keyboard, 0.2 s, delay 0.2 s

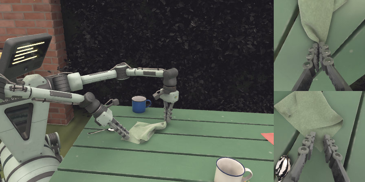R -52 531 807, 67 74 8, 12 0 -99, 22. L 164 518 931, 0 100 0, -65 0 76, 2. Camera 553, 0 36 93, 100 -1 0

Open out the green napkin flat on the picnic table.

R> a5 s9 q4 x1 L> a5 f1 w5 e1 x2
